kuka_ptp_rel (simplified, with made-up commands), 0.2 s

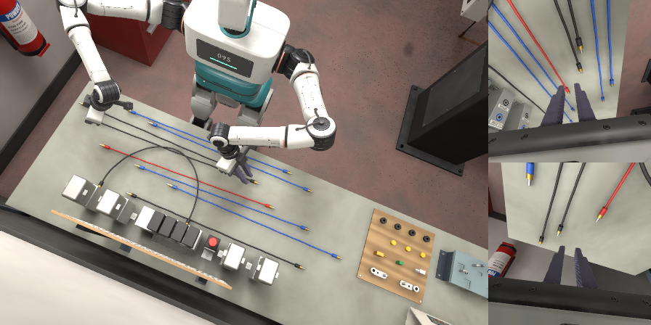R joints 121 53 -126 111 -100 92 -52, 459 -395 114, 12 -48 -87, 97 25 0, 21. L joints 111 29 -112 109 -89 101 -25, 437 228 114, 10 50 -86, -98 18 -1, 21. Torso joints 380. Base. Camera 780 214 1241, -33 -1 -94, -37 92 12

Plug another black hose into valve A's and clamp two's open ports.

R: PTP_REL {A1 -1.52, A2 0.53, A3 -1.19, A4 -0.70, A5 0.50, A6 1.43, A7 6.74}
L: PTP_REL {A1 1.01, A2 1.10, A3 -3.98, A4 0.83, A5 3.11, A6 -2.20, A7 6.81}
SET_torso({t1 0.9})
